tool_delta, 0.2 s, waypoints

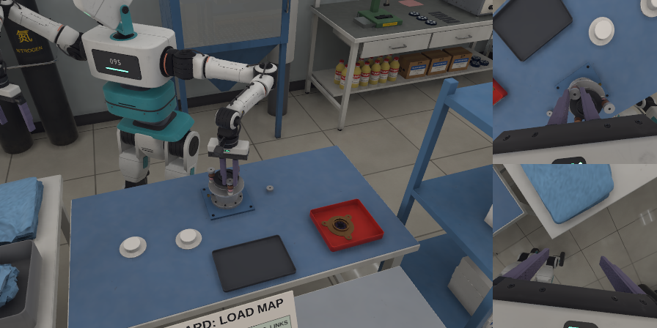R -878 842 1268, 0 100 0, -94 0 35, 128. L -58 923 1031, 0 100 0, -99 0 16, 26. Base. Camera 1068, 0 63 77, 100 0 0

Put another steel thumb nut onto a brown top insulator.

R500500500 L500500500500500501474 B500500500
